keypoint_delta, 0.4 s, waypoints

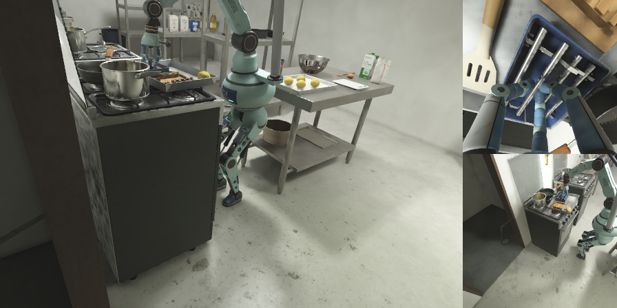R -368 343 1430, -7 100 -7, -71 -10 -70, 5, tips 0 -17 146, 6 4 145, -6 4 146. Base. Camera 1314, 5 49 87, 100 -10 0

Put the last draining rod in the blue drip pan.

R500502500496500496504501504t500509496i491494495m509494494
